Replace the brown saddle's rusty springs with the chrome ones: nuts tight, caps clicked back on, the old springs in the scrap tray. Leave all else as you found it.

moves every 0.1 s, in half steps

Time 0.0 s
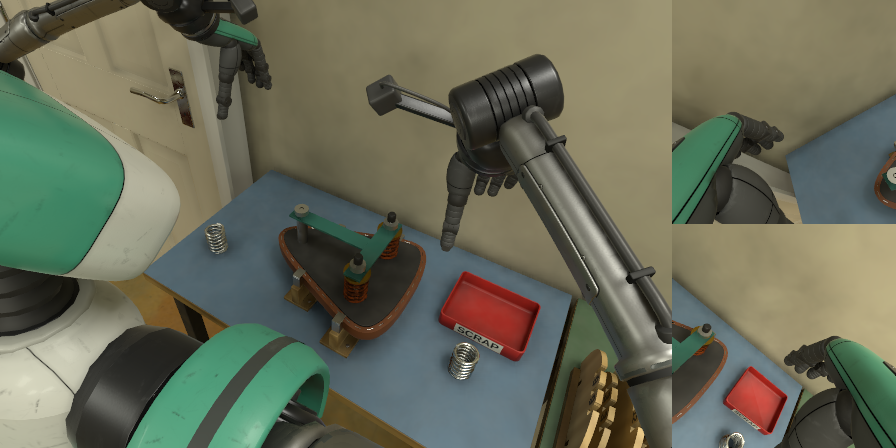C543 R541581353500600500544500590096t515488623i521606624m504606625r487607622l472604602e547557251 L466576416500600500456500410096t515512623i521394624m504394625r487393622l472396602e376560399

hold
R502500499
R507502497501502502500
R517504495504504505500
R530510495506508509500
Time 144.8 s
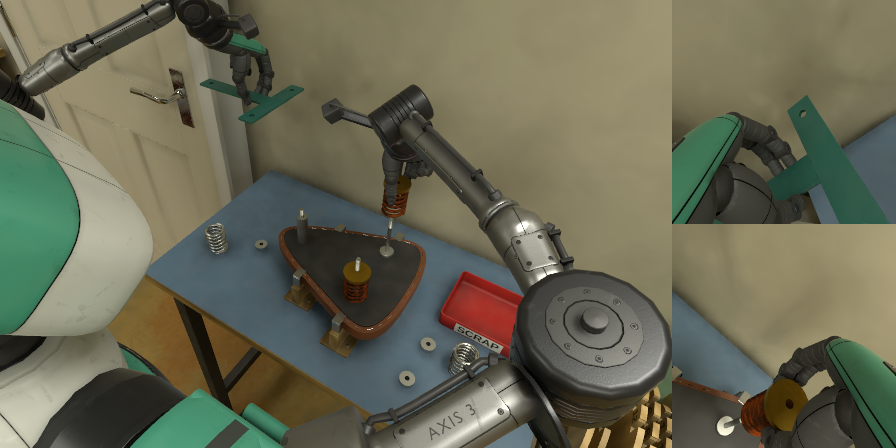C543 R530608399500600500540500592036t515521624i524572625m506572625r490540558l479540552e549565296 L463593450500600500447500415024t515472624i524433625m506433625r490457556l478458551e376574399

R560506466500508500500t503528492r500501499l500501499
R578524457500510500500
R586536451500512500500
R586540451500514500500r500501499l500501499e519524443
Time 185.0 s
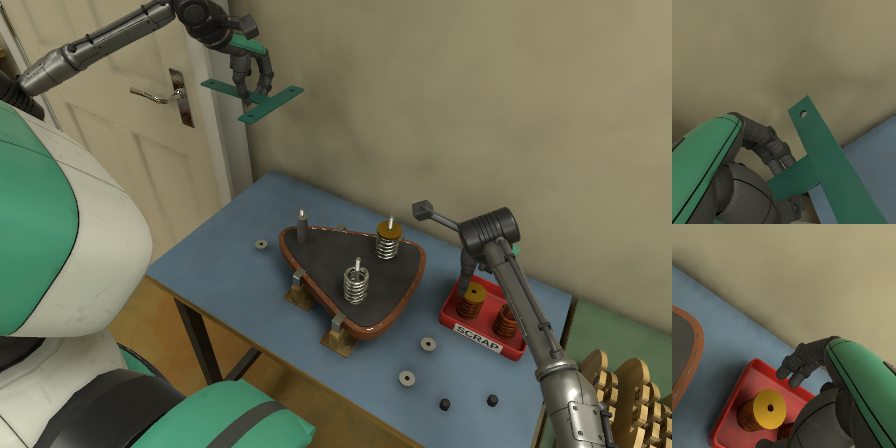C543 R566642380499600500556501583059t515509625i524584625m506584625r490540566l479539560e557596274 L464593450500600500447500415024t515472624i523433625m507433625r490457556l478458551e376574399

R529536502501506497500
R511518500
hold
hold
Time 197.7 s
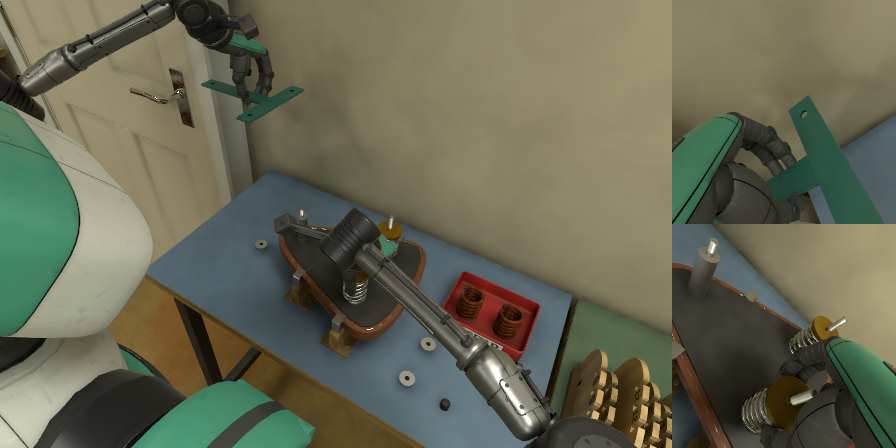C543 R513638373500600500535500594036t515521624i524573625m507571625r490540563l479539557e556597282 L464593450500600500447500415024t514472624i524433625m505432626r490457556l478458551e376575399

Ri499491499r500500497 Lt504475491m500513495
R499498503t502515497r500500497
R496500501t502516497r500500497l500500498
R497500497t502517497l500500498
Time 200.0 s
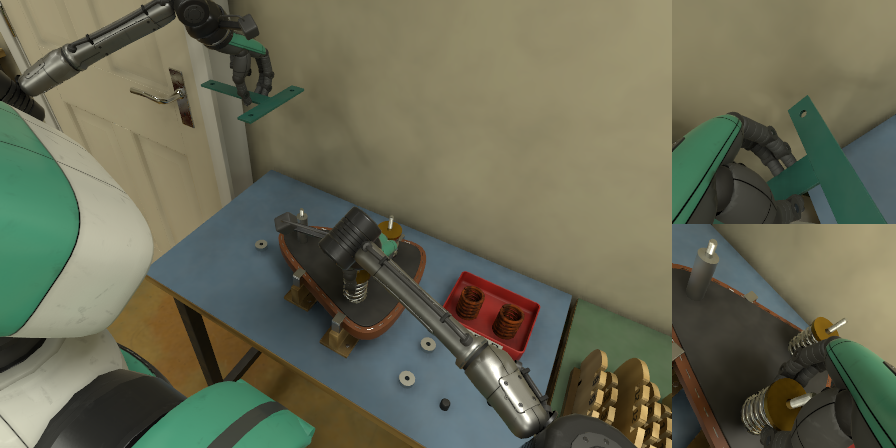C543 R513638374500600499535501594035t515521624i524572625m506570625r490543556l478542550e556597283 L464593450500600500447500415024t515472624i524433625m506433626r490457556l478458551e376575399

R494498496
R498500494
R500500494
R500498496
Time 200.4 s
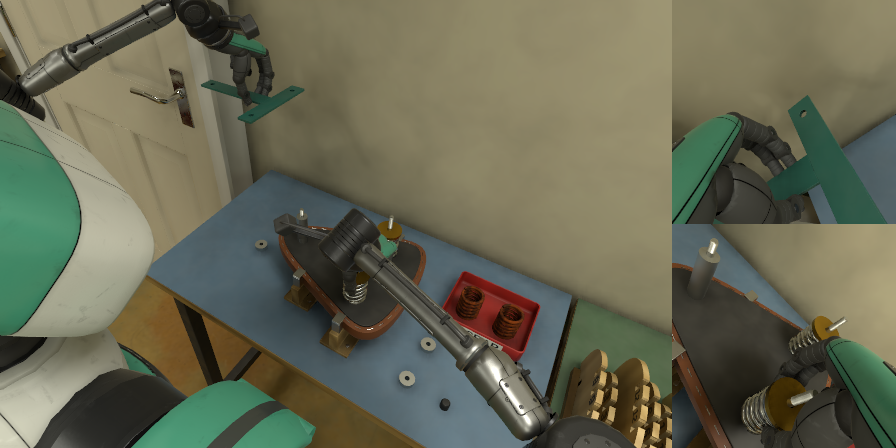C543 R512638374500600500535500594035t515521624i524572625m506571625r490543556l478542550e556597282 L464593450500600500447500415024t515472624i524433625m506433626r490457556l478458551e376575399

R503498497
R504498499
R503498501
R499498503
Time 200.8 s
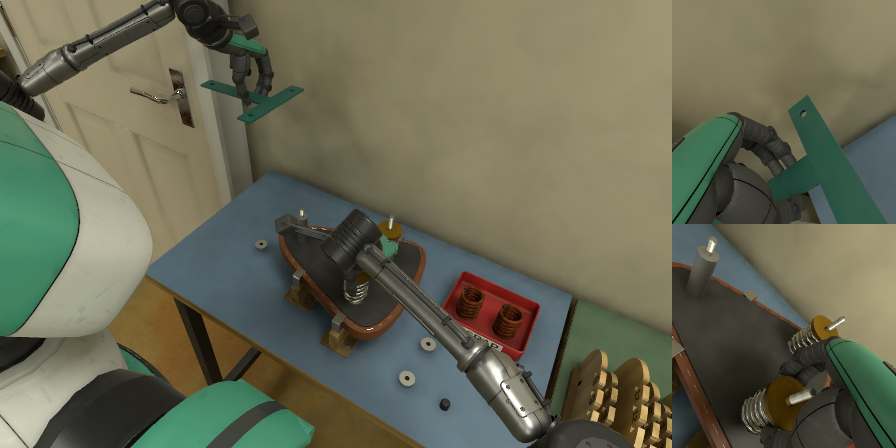C543 R513638373500600500535500594035t515521624i524572625m506571625r490543556l478542550e556597282 L463593450500600500447500415024t515472624i524433625m506433626r490457556l478458551e376575399

R496498501
hold
hold
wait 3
R501498502
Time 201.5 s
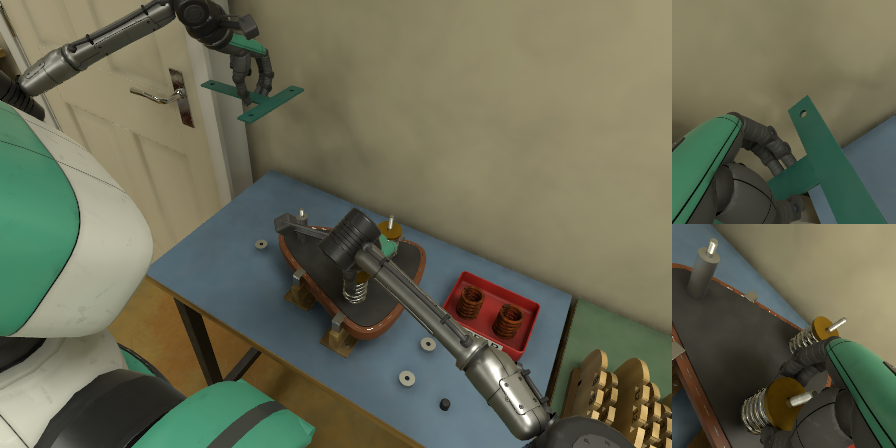C543 R513638374500600500535500594035t515521624i524572625m506571625r490543556l478542550e556597282 L464593450500600500447500415024t515472624i524433625m506433626r490457556l478458551e376575399

R501498504
R499498503
R494498500
R493498498
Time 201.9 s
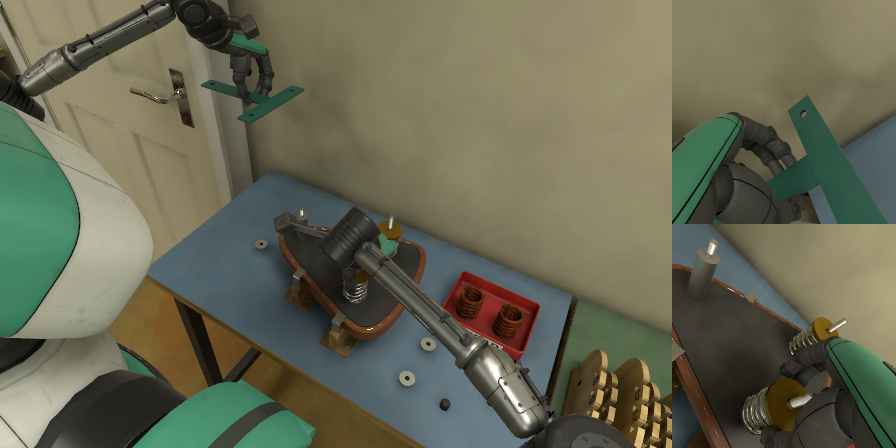C543 R512638374500600500535500594035t515521624i524572625m506571625r490543556l478542550e556597283 L464593450500600500447500415024t515472624i524433625m506433626r490457556l478458551e376575399

R494498496
R497498493
R499498492
R502498495
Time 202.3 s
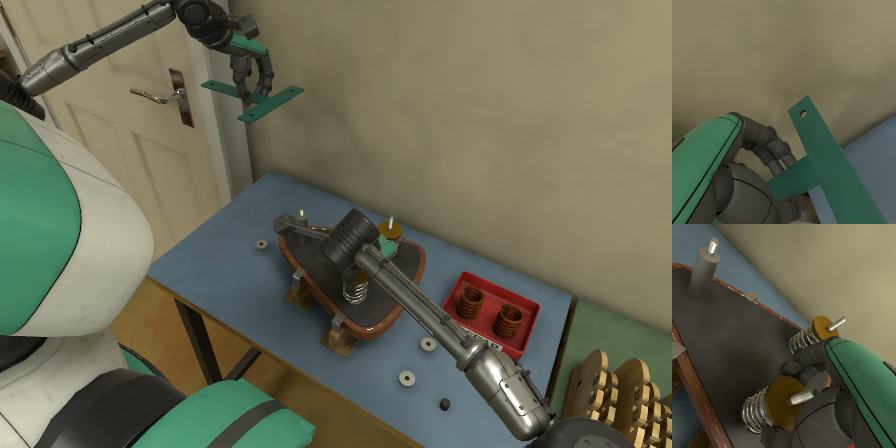C543 R512638373500600500535500594035t515521624i524573625m506571625r490543556l478542550e556597282 L464593450500600500447500415024t515472624i524433625m506433626r490457556l478458551e376575399

R503498497
R504498500
R503498503
R499498503
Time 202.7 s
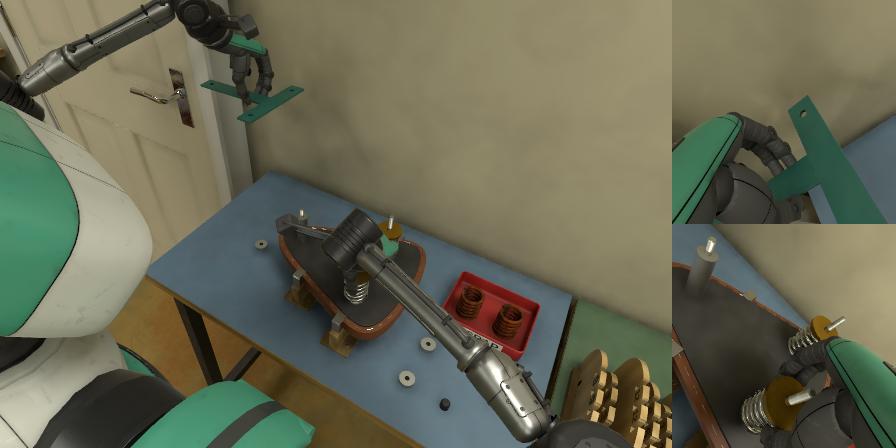C543 R513638374500600500535500594035t515521624i524573625m506571625r490543556l478542550e556597282 L463593450500600500447500415024t515472624i524433625m506433626r490457556l478458551e376575399

R496498500
hold
R497498499
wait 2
Rt501515497i499492499m500494498 L503490492
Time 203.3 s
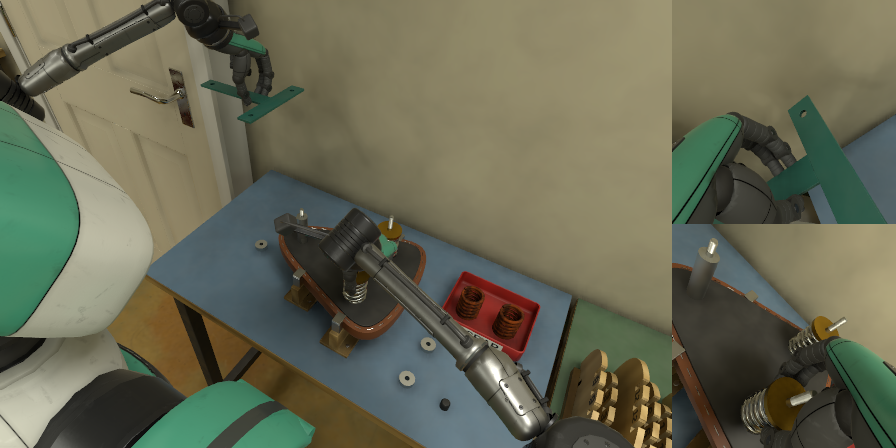C543 R513638374500600500535500594035t515521624i524573625m506571625r490543556l478542550e556597282 L464593450500600500447500415024t515472624i524433625m506433626r490457556l478458551e376575399

R499496498t500505499i500497499m500498499 L511484485t502475491m500513494
Rt500499500i500501500m500501500 L525486471
R499492498t500499500i500501500m500501500 L535496458
R500478500t500498500i500502500m500502500 L546508443
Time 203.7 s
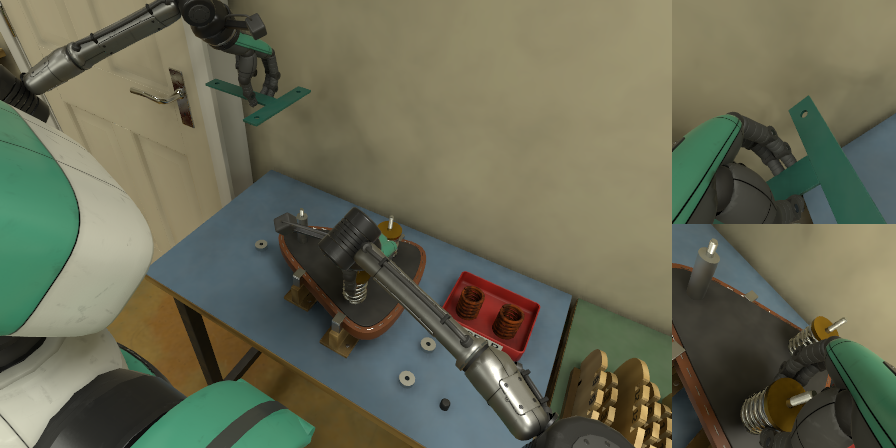C543 R513638374500600500535500594039t515519624i524574625m506572625r490543556l478542550e556597282 L468591444500600500447500415024t515472624i524433625m507433625r490457556l478458551e379574399

R497460499t500498500i500502500m500502500 L557516431
R499434498t500494500i500506500m500506500r500499501l500499501e502470506 L563522424e536496503
R499416498t500490500i500510500m500511500r500499502l501497503e503462507 L566526421e540496504
R502420495i500508500r500498506l500499504 L567530420e546496501
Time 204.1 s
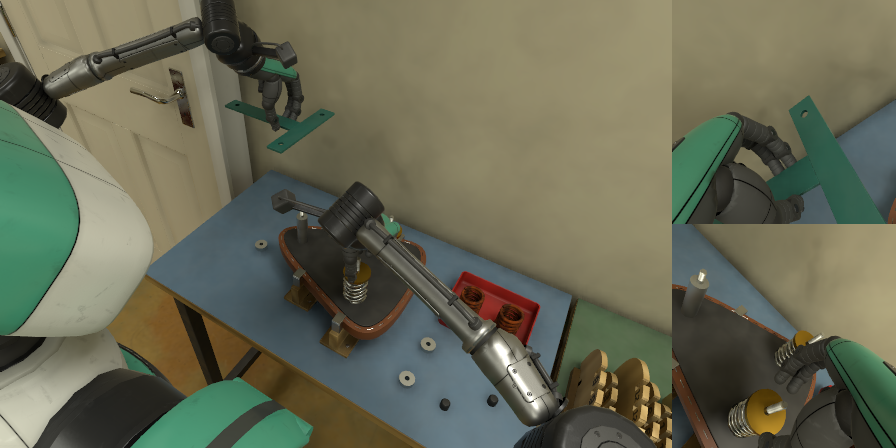C543 R513625374500600500535500594050t515514624i524580625m506578625r490542557l478541551e556591284 L481596429500600500447500415024t515472624i524433625m507433625r490457556l478458551e386573400

R508444486t500495500r500499504l500499503 L567534420
R526474468t500499500r500497504l500500506 L566536422
R542504447501498502500r500498503 L566538422
R553534432r500499503 L566540421
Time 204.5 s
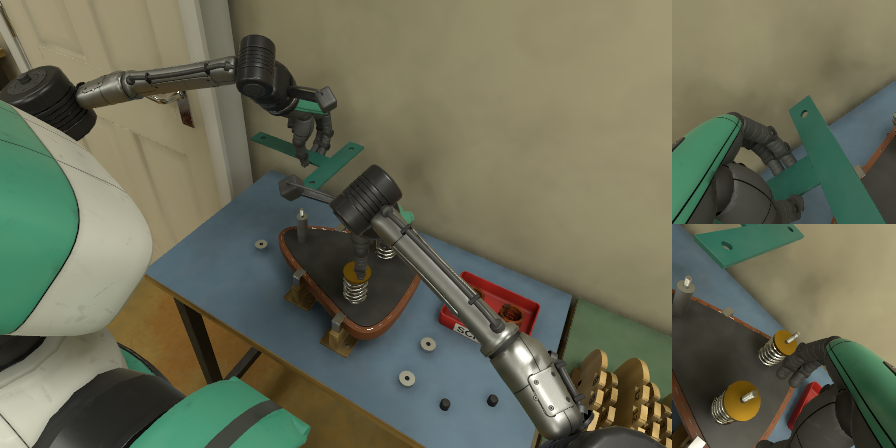C543 R516618369500600500535500594061t515509624i524584625m506584625r490540562l478539556e557589276 L493604415500600500447500415024t515472624i524433625m507433625r490457556l478458551e398575400

R557554426r500500502 L564540421
R556570429499500498500r500500502l501500501 L560542427e564508488
R551580433r500500502 L552544436e557506486
R544590442r500501501 L542540449
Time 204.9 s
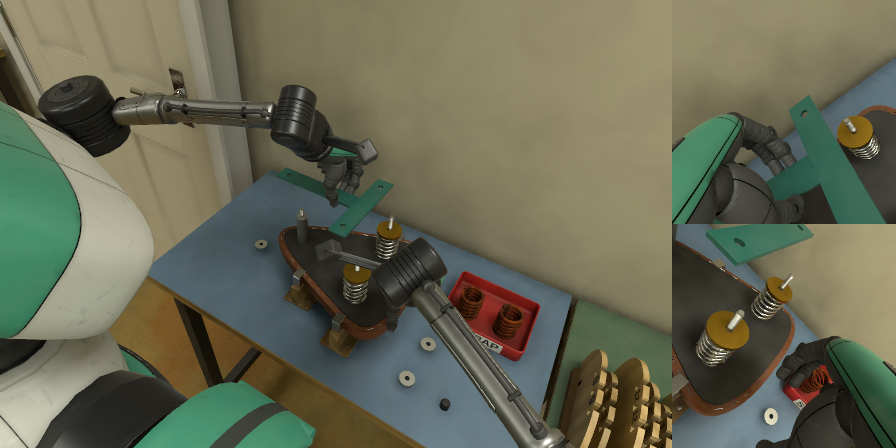C543 R527631355500600500534500594060t515509624i524584625m506584625r490539565l479539559e555590252 L506613399499600500447500415024t515472624i524433625m507433625r490457556l478458551e411577397

R537596451r500501501 L530536462
R527600464499498498500 L517530478
R518596476 L509524490502500499500
R509576486 L503512497
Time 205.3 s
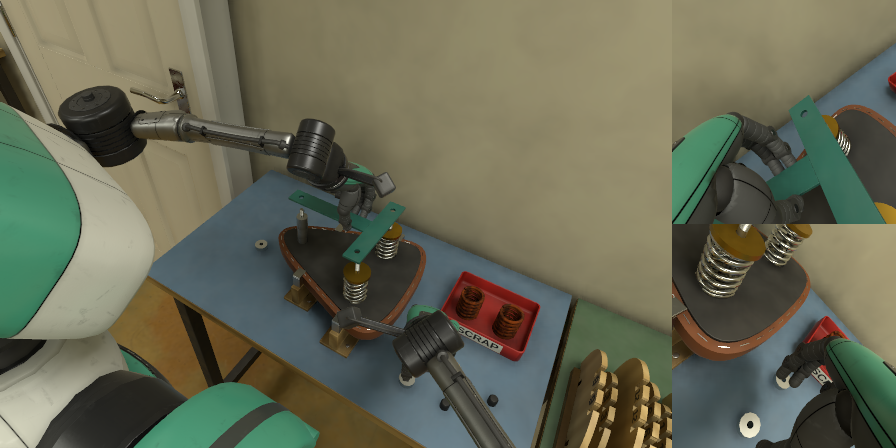C543 R535653345500600500533500594060t515509624i524584625m506584625r490540566l479539560e552591242 L512622392500600500447500415024t515472624i524433625m507433625r490457556l478458551e416580396

R504552494
R499524498
hold
hold
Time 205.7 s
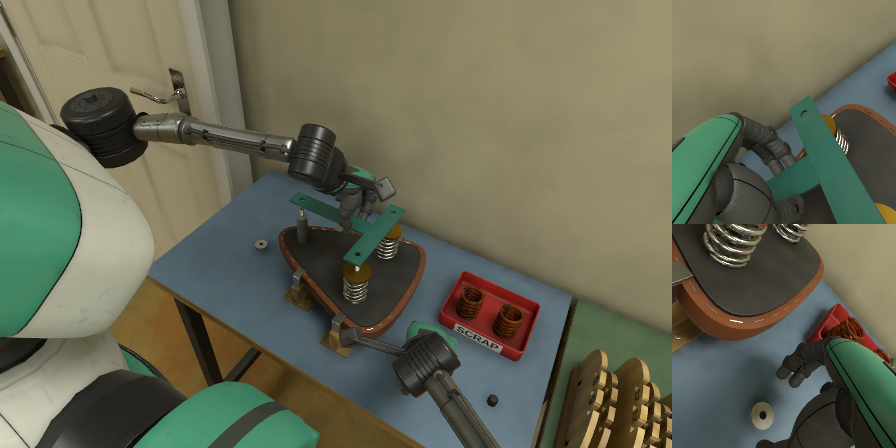C543 R535660345500600500533500594060t515509624i524584625m506584625r490540566l479539560e552592242 L512622392500600501447500415024t515472624i524433625m507433625r490457556l478458551e417580396

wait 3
R500500500 L498496501
hold
L498496501t504475491
hold
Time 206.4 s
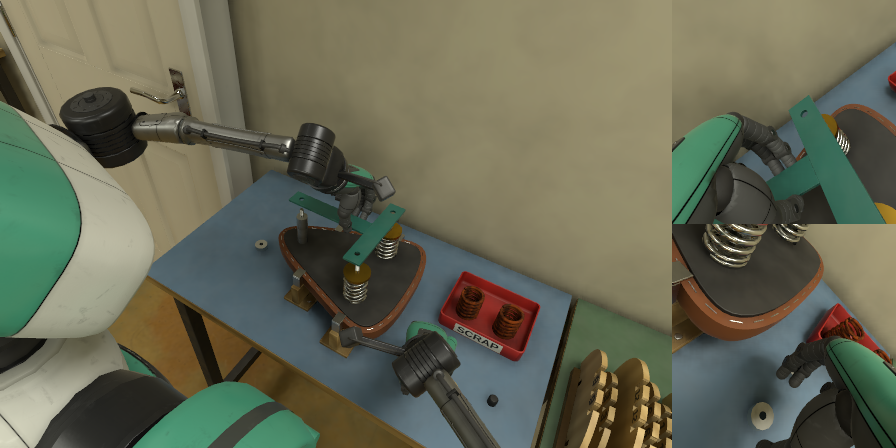C543 R535660345500600500533500594060t515509624i524584625m506584625r490540566l479539560e552592242 L512622392500600501447500415024t515472624i524433625m507433625r490457556l478458551e416580396

R500498500
hold
L499500498500498500500
L499504498
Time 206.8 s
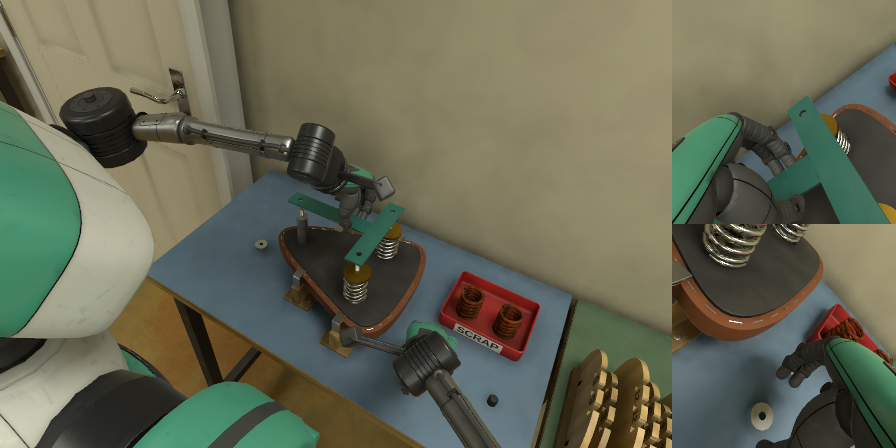C543 R535660345500600500533500594060t515509624i524584625m506584625r490540566l479539560e552592242 L512623392500600501447500415024t516472624i524433625m507433625r490457556l478458551e416580396

L499508498500498500500
L499508498
L499508498
L500506500
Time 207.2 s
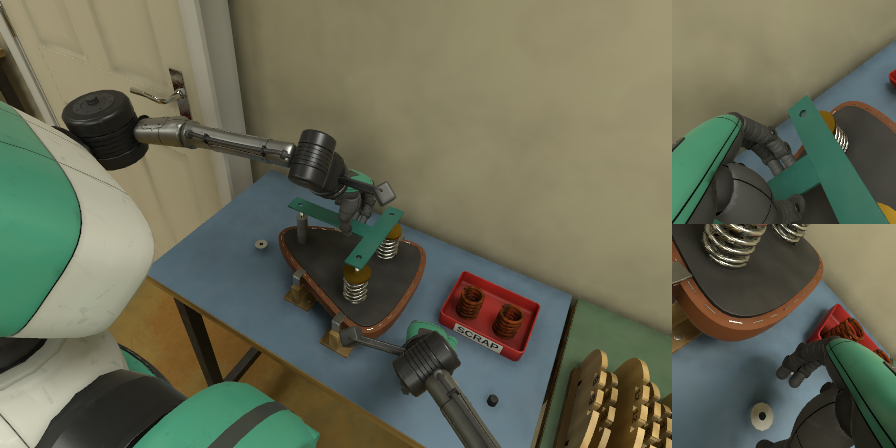C543 R535660345500600500533500594060t515509624i524584625m506584625r490540566l479539560e552592242 L512625392500600501448500415024t516472624i524433625m507433625r490457556l478458551e417581396

L500504500
hold
hold
Lt501475491m499512495
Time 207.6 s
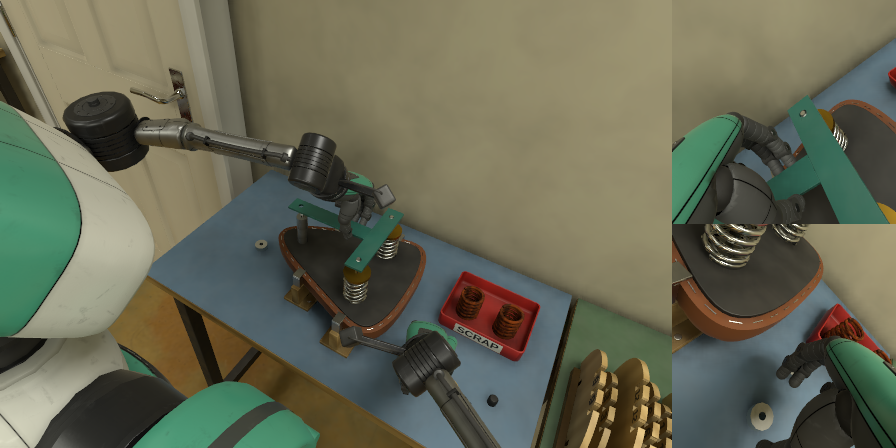C543 R535660345500600500533500594060t515509624i524584625m506584625r490540566l479539560e552592242 L512626392500600501448500415024t516472624i524433625m507433625r490457556l478458551e417582396

hold
L499498498
L499502498
L500506500
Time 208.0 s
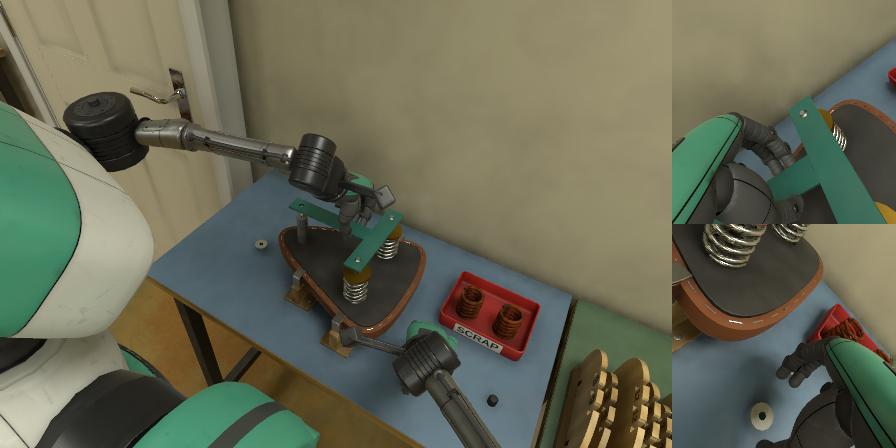C543 R535660345500600500533500594060t515509624i524584625m506584625r490540566l479539560e552592242 L512626392500600501448500415024t515472624i524433625m506433625r490457556l478458551e417582396

L498508501
L498508501
L499508498
L499508498
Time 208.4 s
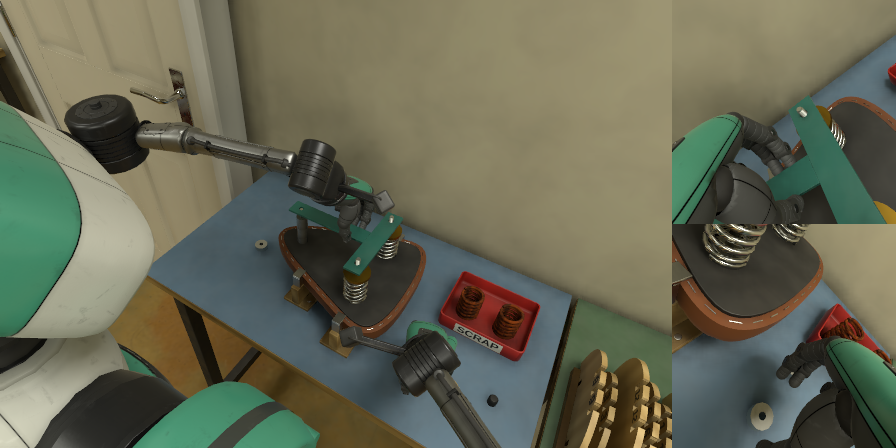C543 R535660345500600500533500594060t515509624i524584625m506584625r490540566l479539560e552592242 L512629392500600501448500415024t515472624i524433625m506433625r490457556l478458551e417583396

L499508498
L500506500
L500506500
L500506500
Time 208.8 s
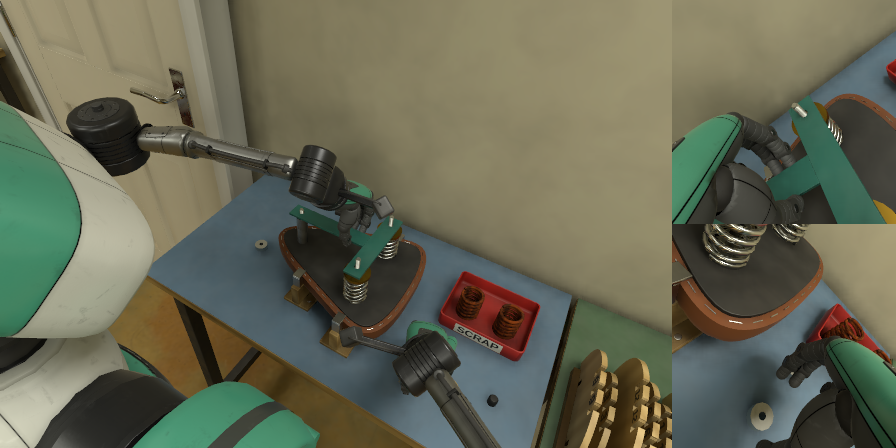C543 R535660345500600500533500594060t515509624i524584625m506584625r490540566l479539560e552592242 L512631392500600501448500415024t515472624i524433625m506433625r490457556l478458551e417584396

L499506498e500498500
L497504499e500496500
Le500496500
hold
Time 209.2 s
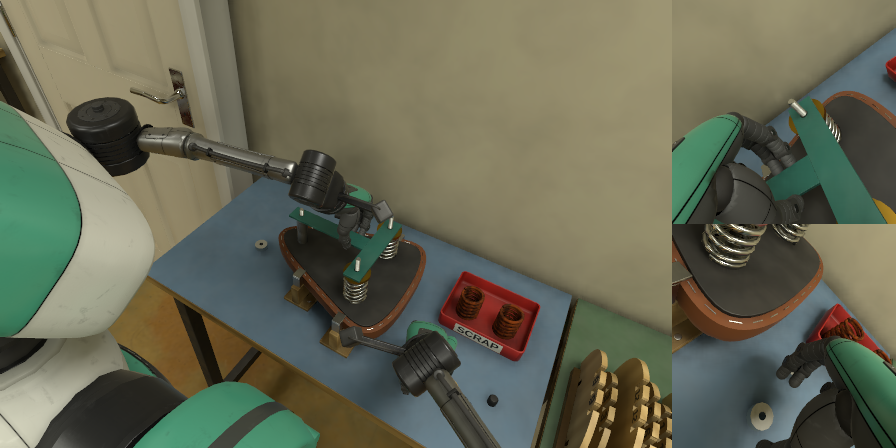C543 R535660345500600500533500594060t515509624i524584625m506584625r490540566l479539560e552592242 L512632392500600501448500415024t515472624i524433625m506433625r490457556l478458551e417584396

hold
L500498500t501487497i499507498m500506498
Lt500499500i500501500m500501500
L499496498t500501500i500499500m500499500
L499492498t500501500i500498500m500498500
L499480498t500501500i500498500m500498500
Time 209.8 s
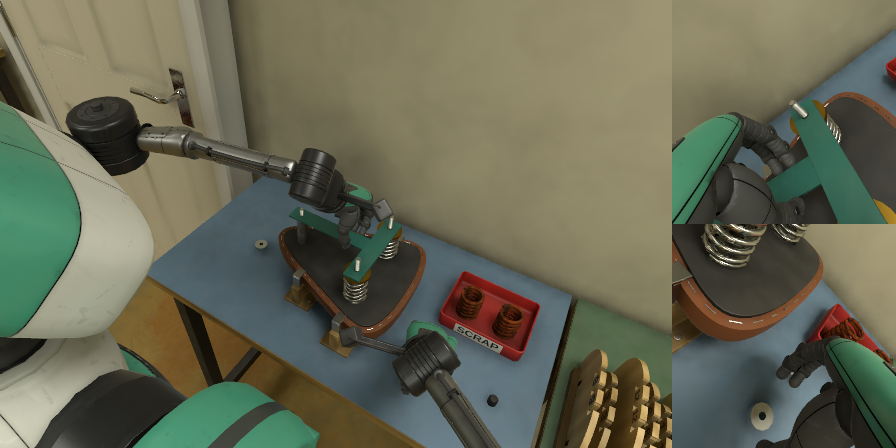C543 R535660345500600500533500594060t515509624i524584625m506584625r490540566l479539560e552592242 L512631392500600501448500415029t515475624i524431625m507431625r490457556l478458551e417584396

L498466501t500502500i500497500m500498500
L494452502t500507500i500495500m500495500r500502504l501502502
L488444507t500506500r500501504l501502503
L466450518r500502507l501502506
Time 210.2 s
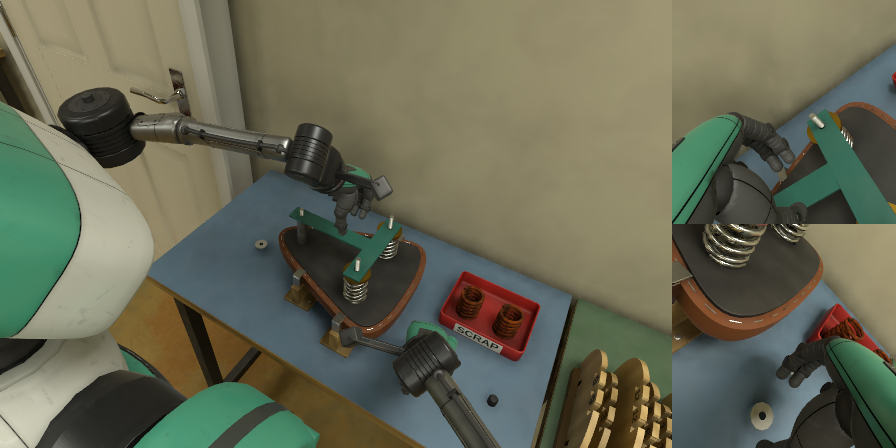C543 R535660345500600500533500594060t515509624i524584625m506584625r490540566l479539560e552592242 L511623393500600501448501415038t514479624i524427625m507426625r490458559l479460553e416580396

L443466531e444484516
L423486545r500500504l500501503e422496520
L413502551r500500502l500500502e409506519
R498500501 L409522553r500500502l500500502e398516514
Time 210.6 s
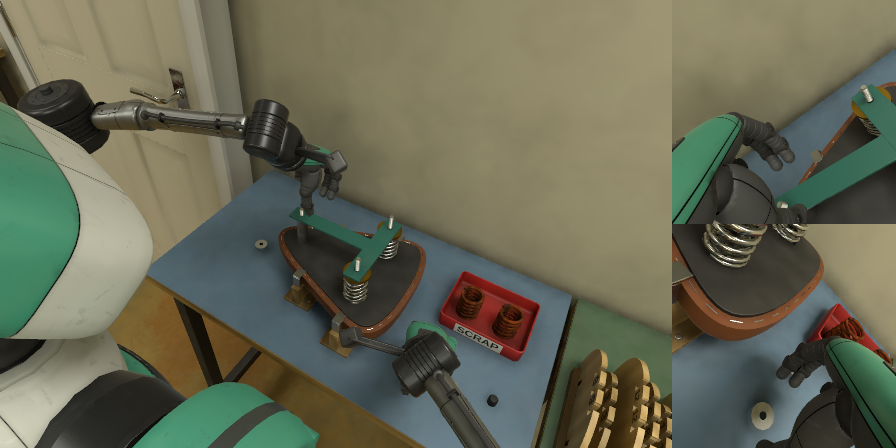C543 R535660345500600500533500594060t515509624i524584625m506584625r490540566l479539560e552592242 L494619403500600501448501415040t514481624i524426625m507425625r490459564l479461558e400579400

L411532552e402518506
L416544548e408524500
L419556545r500501501e412528494
L426566542e418528489
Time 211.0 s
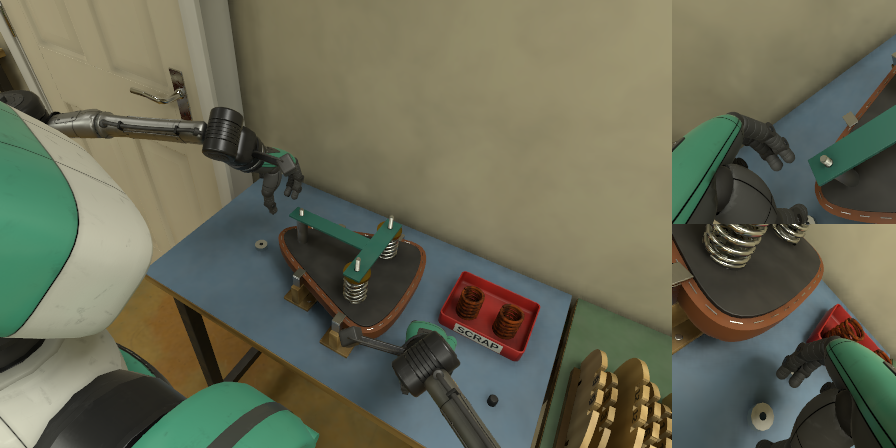C543 R535660345500600500533500594060t515509624i524584625m506584625r490540566l479539560e552592242 L477630413500600501448501415040t514481624i524426625m507425625r490460566l479461559e380584400

L432576540e432528486
L442584533
L453590527
L466592518
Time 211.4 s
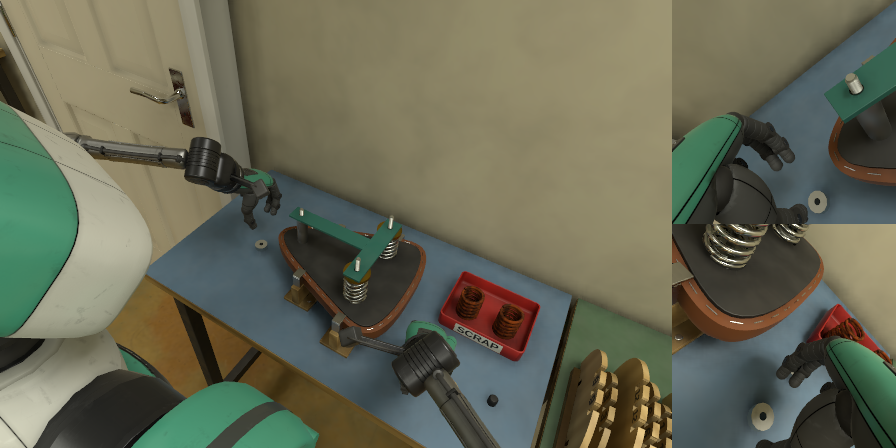C543 R535660345500600500533500594060t515509624i524584625m506584625r490540566l479539560e552592242 L465648419500600500448500415040t514481624i524426625m507425625r490460566l479461559e367591397

L479588512
L490568506500500500500
L494546502
L498524501
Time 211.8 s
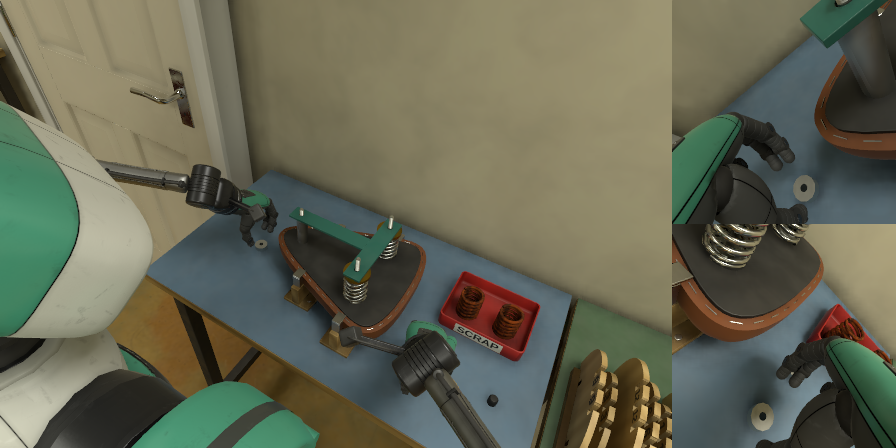C543 R535660345500600500533500594060t515509624i524584625m506584625r490540566l479539560e552592242 L463661421500600500448500415040t514481624i524426625m507425625r490460566l479461559e365596396

hold
hold
hold
L502512499e505498502
L504526499
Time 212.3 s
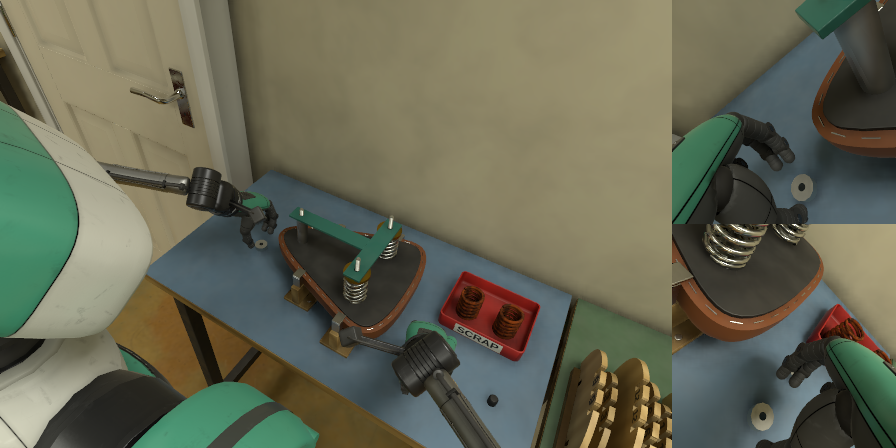C543 R535660345500600500533500594060t515509624i524584625m506584625r490540566l479539560e552592242 L463661421500600500448500415040t514481624i524426625m507425625r490460566l479461559e366597396

L502532499
L500530500
L500518500
hold
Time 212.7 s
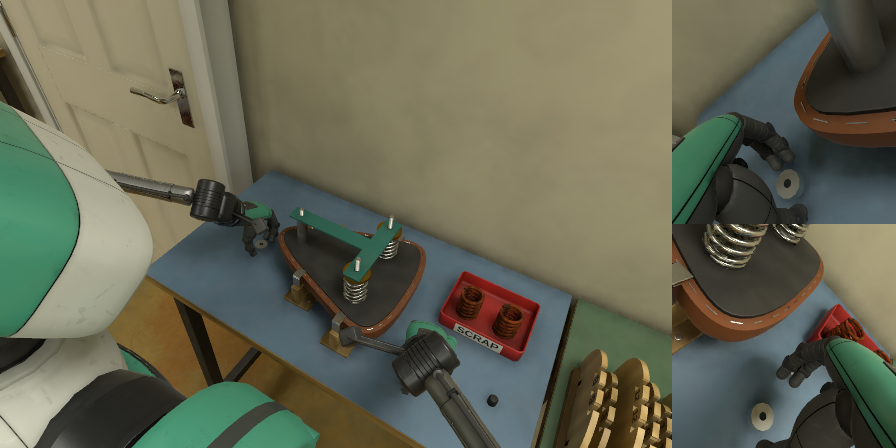C543 R535660345500600500533500594060t515509624i524584625m506584625r490540566l479539560e552592242 L464668421500600500448500415040t514481624i524426625m507425625r490460566l479461559e367599396

hold
Lt501497500i500502500m500503500
Lt501495500i500505500m500505500
Lm500505500
Lt500495500i500505500m500505500
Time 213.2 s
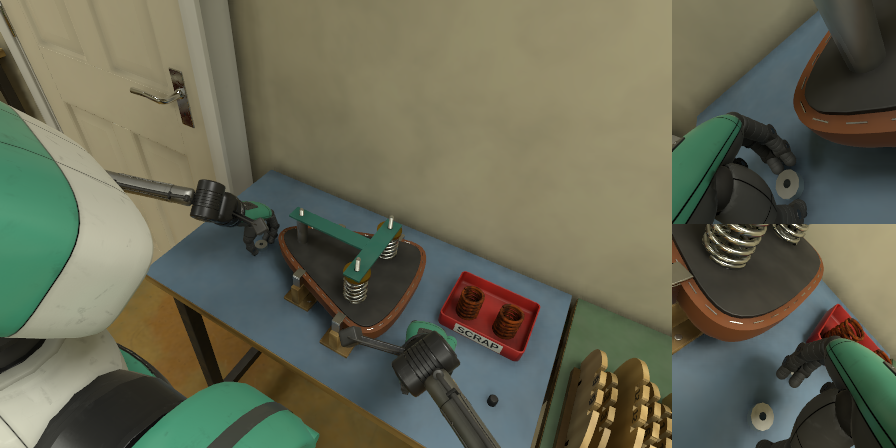C543 R535660345500600500533500594060t515509624i524584625m506584625r490540566l479539560e552592242 L464668421500600500448500415032t515477624i524430625m507430625r490460566l479461559e367599396

Lt500496500i500505500m500505500
Lt500496500m500505500
Lt500496500i500505500m500505500
Lt500496500i500505500m500506500
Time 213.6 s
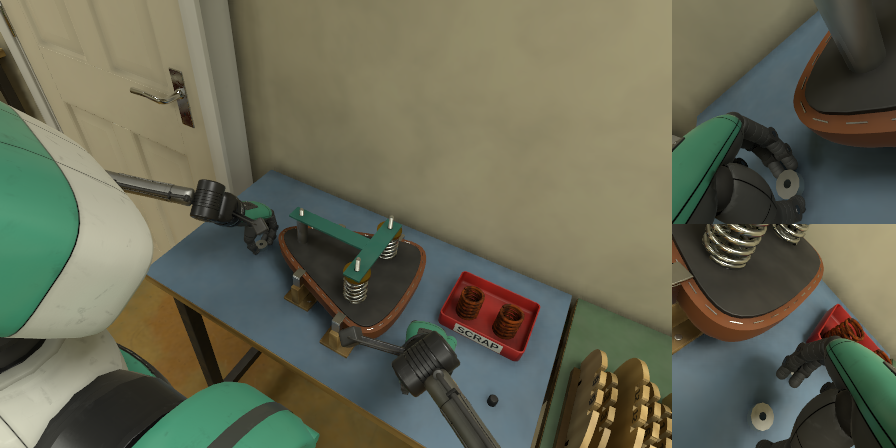C543 R535660345500600500533500594060t515509624i524584625m506584625r490540566l479539560e552592242 L464668421500600500448500415023t515473625i524436625m507435626r490460566l479461559e367599396

Lt499500500m500500499
Lt500498499i499500500m500502499
Lt500491498i499502499m499504498r500500499
Lt501485496i499505498m499508498r500500497l500500498
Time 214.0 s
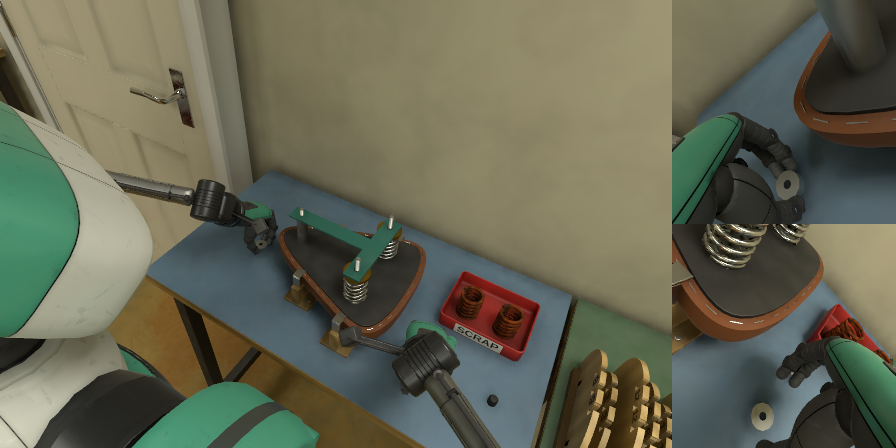C543 R535660345500600500533500594060t515509624i524584625m506584625r490540566l479539560e552592242 L463668421500600500448500415021t515473624i524437625m506436625r490460565l479461559e367599396

L499496498l501500497
L499482498r500500497
L502464499500502500500t501488497r500500497l501499497
L506436498500506500500m500507497r500500497
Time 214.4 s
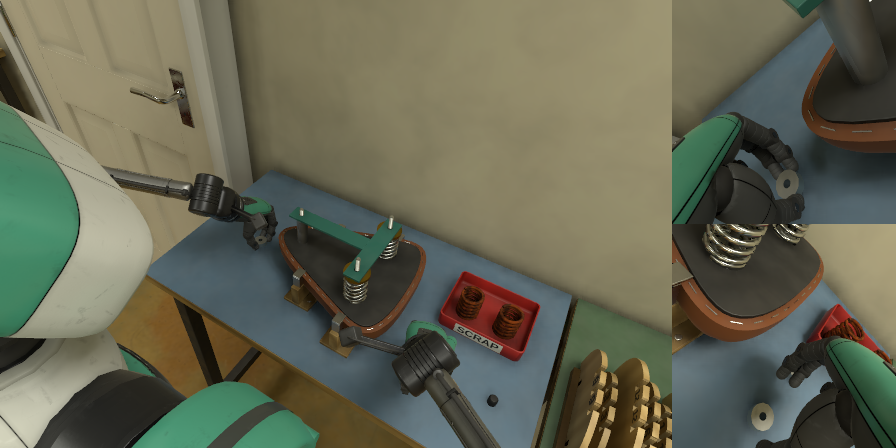C543 R535660345500600500533500594060t515509624i524584625m506584625r490540566l479539560e552592242 L464663420500600500447500415020t515472624i524437625m506436626r490460562l479460555e366598396

L509414496500510500500r500500497l500500498e494464502
L518400491500512500500t501486497i499506499m500508497r500500497l500500498
L529396486500512500500t501485496i499506498l500500498
L540398480498512501500t501484495i498507498m500509496r500499498l500499498
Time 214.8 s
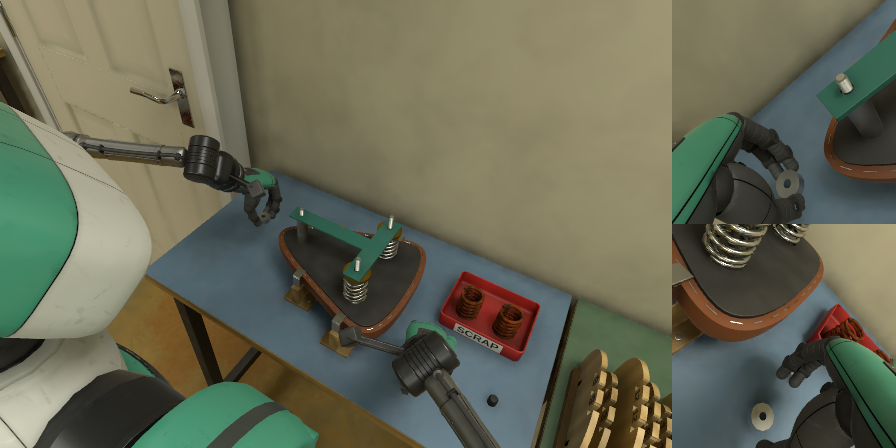C543 R535660345500600500533500594060t515509624i524584625m506584625r490540566l479539560e552592242 L468642418500600501440501420019t516471624i524438625m506436626r490460558l479460553e366590397

L547400477498512501500t501483494l500499498
L554406474500512500500t501483495r500499499e550462513
L562416471500512500500r499499499l500499499e556462512
L563432469500512500500t500483495e558468510
